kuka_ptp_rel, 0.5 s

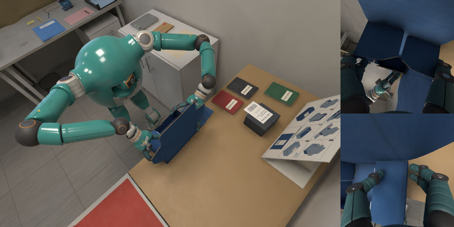R joints 135 71 -109 117 -108 42 -11, 576 -112 889, 50 29 -81, 19 -96 -22, 55, tips 0 -38 146, 12 34 146, -12 34 147. L joints 80 69 -51 100 -58 56 50, 520 91 858, -2 -78 -62, 96 16 -23, 126, tips 0 87 138, 12 -83 140, -12 -73 145. Torso joints 370. Base. Camera 909 -209 1678, -48 28 -83, 67 73 -14

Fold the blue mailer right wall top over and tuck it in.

R: PTP_REL {A1 -0.88, A2 -8.60, A3 -3.06, A4 -1.61, A5 -8.85, A6 9.92, A7 11.61}
R: GRIP(27.1)
R: SET_thumb({thumb_x 0.0, thumb_y 14.3, thumb_z -2.9})
R: SET_index({index_x 0.0, index_y -10.1, index_z -1.4})
R: SET_middle({middle_x 0.0, middle_y -10.4, middle_z -1.5})
L: PTP_REL {A1 0.05, A2 0.02, A3 -0.01, A4 0.08, A5 -0.04, A6 -0.02, A7 0.09}
